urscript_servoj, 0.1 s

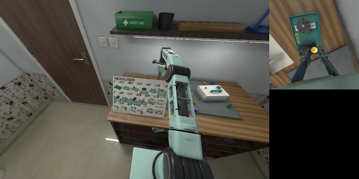R joints 2 69 8 33 -7 78 -72, 730 0 100, 1 1 -100, 96 -27 1, 25. Torso joints 385. Base. Camera -1 146 682, 69 9 -72, 13 -99 0
servoj([0.0405, 1.2021, 0.1347, 0.5784, -0.1203, 1.3563, -1.2645])
rq_move(208)
set_torso([0.385])
set_base([0.000, 0.000, 0.0000])

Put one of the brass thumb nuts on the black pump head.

servoj([0.0205, 1.2052, 0.0713, 0.5712, -0.0651, 1.3594, -0.8372])
rq_move(254)
